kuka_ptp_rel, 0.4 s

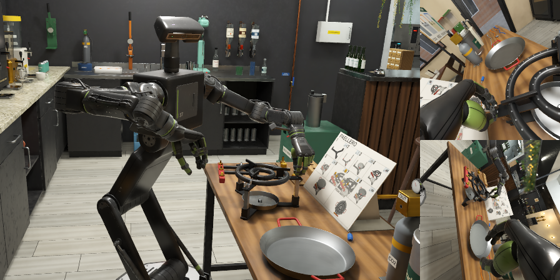R joints 37 101 -36 99 140 -63 -96, 404 -432 315, 42 2 -91, 16 98 10, 34, tips 15 22 124, 24 72 126, 6 71 125, -10 41 66, -21 39 60. L joints 55 43 -57 95 68 -59 -3, 543 149 153, 3 -4 -100, -71 70 -5, 7, tips 16 -35 124, 25 -57 126, 7 -58 125, -10 -43 56, -22 -42 51. Torso joints 457. Base. Camera 985 -1409 734, -46 84 -28, 87 49 5

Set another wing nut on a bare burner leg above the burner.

R: GRIP(34.9)
L: PTP_REL {A1 -0.42, A2 0.07, A3 -0.03, A4 -0.22, A5 -0.06, A6 0.45, A7 -0.34}
L: GRIP(0.0)
